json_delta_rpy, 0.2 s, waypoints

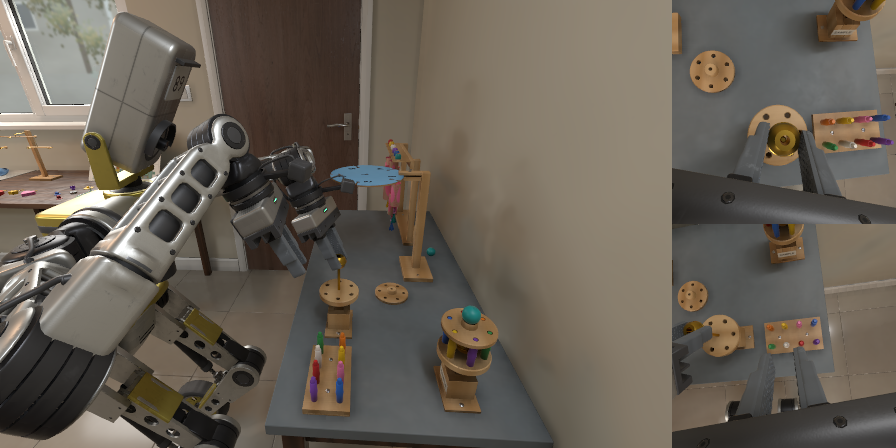R 424 -173 252, 43 5 -90, 13 -99 0, 21. L 476 -30 175, 43 -11 -90, -25 -97 0, 30. Base. Camera 527 -586 513, -9 90 -42, 100 9 -1

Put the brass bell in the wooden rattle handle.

{"right": {"position": {"x": 0.1, "y": 0.0, "z": 0.0}}, "left": {"position": {"x": -0.6, "y": 0.4, "z": -29.6}, "grip": 0.23}, "base": {"forward": -0.2, "left": 0.0, "turn_left": 0.0}}
